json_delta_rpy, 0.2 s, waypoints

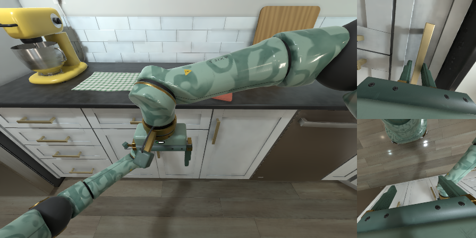R 410 38 195, 0 0 -100, 0 100 0, 110. L 737 165 38, 100 -1 -1, 1 0 100, 24. Base. Head 0 40. Camera 200 0 521, 77 0 -64, 0 -100 0

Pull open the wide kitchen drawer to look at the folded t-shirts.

{"right": {"position": {"x": -0.1, "y": 0.0, "z": 0.1}}, "left": {"position": {"x": -0.4, "y": 0.2, "z": -0.7}, "rotation": {"roll": 0.0, "pitch": 0.1, "yaw": 0.0}, "grip": 0.00}}
